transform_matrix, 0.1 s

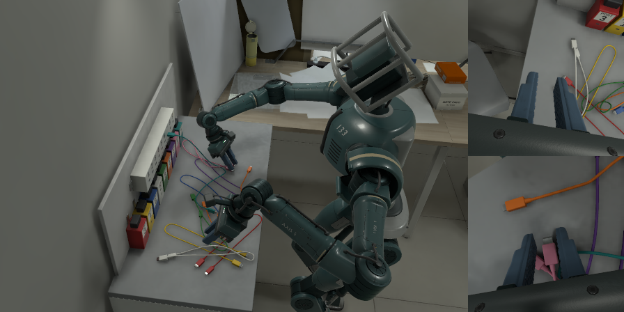R 471 -129 35, -49 14 -86, 28 96 0, 25. L 462 409 262, 57 0 -82, 0 -100 0, 20. Base. Camera 313 1136 1175, 9 -75 -65, -99 -13 2
right matrix: -0.822 0.282 -0.494 0.471 0.244 0.959 0.142 -0.129 0.514 -0.004 -0.858 0.035; gripper: 0.025
left matrix: 0.824 0.004 0.567 0.462 0.004 -1.000 0.002 0.409 0.567 0.000 -0.824 0.262; gripper: 0.020
base: 0.000 0.000 0.000

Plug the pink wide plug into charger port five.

right matrix: -0.852 0.282 -0.442 0.473 0.249 0.959 0.132 -0.130 0.461 0.002 -0.888 0.024
left matrix: 0.824 0.004 0.566 0.462 0.004 -1.000 0.002 0.409 0.566 0.000 -0.824 0.261
